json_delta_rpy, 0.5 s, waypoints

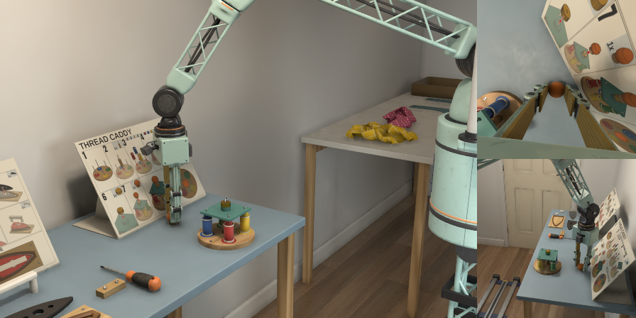R 745 539 40, 0 0 -100, 84 -55 0, 44. Base. Camera -423 1753 713, 58 -76 -29, -80 -60 -1

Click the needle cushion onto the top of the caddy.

{"arm": {"position": {"x": -15.8, "y": -0.6, "z": 30.5}, "rotation": {"roll": 0.0, "pitch": 0.0, "yaw": 0.3}, "grip": 0.19}, "base": {"forward": 0.0, "left": 0.1, "turn_left": 0.0}}
